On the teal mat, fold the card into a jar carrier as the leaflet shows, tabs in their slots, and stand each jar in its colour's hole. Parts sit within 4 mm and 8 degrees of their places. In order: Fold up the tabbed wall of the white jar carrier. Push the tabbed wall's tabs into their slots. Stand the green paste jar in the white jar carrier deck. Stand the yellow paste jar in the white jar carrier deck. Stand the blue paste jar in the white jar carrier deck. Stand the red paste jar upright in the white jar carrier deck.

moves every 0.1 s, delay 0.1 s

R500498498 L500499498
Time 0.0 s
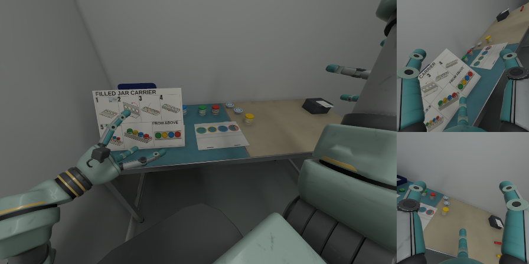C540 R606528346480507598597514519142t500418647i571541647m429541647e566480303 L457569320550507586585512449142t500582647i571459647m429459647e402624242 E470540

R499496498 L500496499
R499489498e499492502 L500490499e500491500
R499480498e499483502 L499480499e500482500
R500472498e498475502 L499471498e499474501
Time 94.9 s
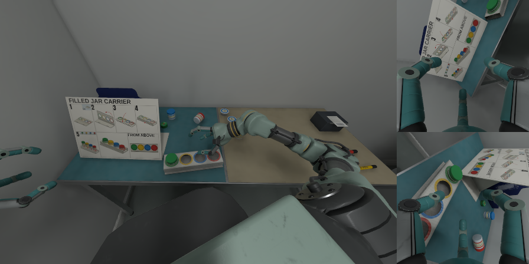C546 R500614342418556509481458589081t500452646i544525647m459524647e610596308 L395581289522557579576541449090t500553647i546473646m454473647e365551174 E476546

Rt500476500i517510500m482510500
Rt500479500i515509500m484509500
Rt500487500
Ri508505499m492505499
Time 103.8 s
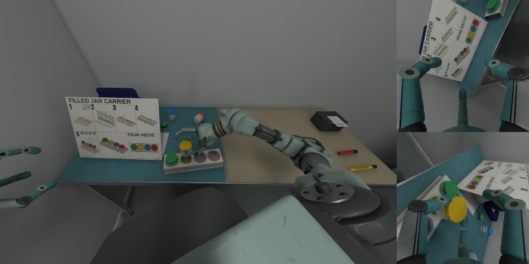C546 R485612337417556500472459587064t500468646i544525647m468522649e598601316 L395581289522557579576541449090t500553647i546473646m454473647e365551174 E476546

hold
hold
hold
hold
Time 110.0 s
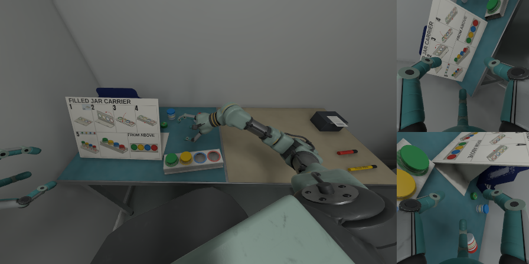C546 R485614361420556522497459591080t500453647i544525647m460524647e592603319 L395581289522557579576541449090t500553647i546473646m454473647e365550174 E476546

Rt500477500i515509500m482510500
Rt500476500i521512500m482510500
Rt500480500i516509501m481511500
hold
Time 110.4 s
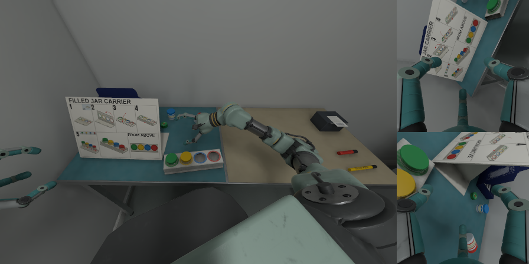C546 R485614361420556522497459591127t500427647i562536647m440535647e592603319 L395581289522557579576541449090t500553647i546473646m454473647e365551174 E476546

Ri506504499m492504499
hold
Rt500498499
R499499503500501500500t500504500i497498500m504498500
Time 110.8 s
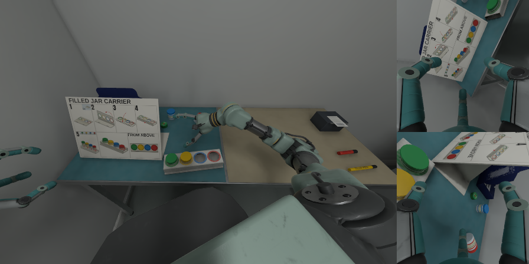C546 R485614361420556522497459591142t500419647i570541647m429540646e592603319 L395581289522557579576541449090t500553647i546473646m454473647e365551174 E476546

R491499523500507500500t500512500i490494500m511494500
R481499546500515500500t500512500i490494500m511494500
R474499562501520500500t500509500i491495500m510495500
R471500568501522500500t500506500i491495500m510494500
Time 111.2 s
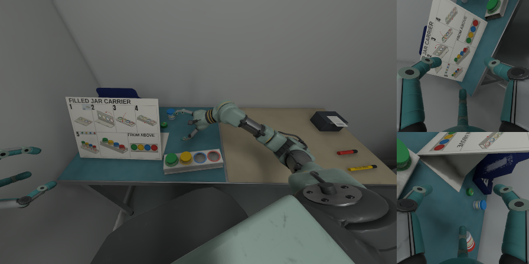C546 R480614372423556530506459591123t500431647i560535647m440534647e587604322 L395581289522557579575541449090t500553647i546473646m454473647e365551174 E476546

R471501569501522500500t500505500i491494500m510494500e438508518
R472502568500522500500t500505500i491494500m510494500
R475504562500520500500t500507500i491495500m504498500
R478505554501518500500t500508500i496498500m504498500
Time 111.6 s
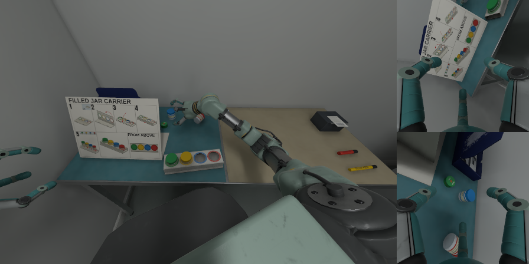C546 R471615396433556549529459587101t500438647i550528647m452528647e567606328 L395581289522557579576541449090t500553647i546473646m454473647e366550174 E476546

R483505542501514500500t500508500i496498500m504498500
R488504530501511500500t500501500i499500500m501499500
R495502517t500502500i490494499m509495500
Rt500500499i498499500m501499500
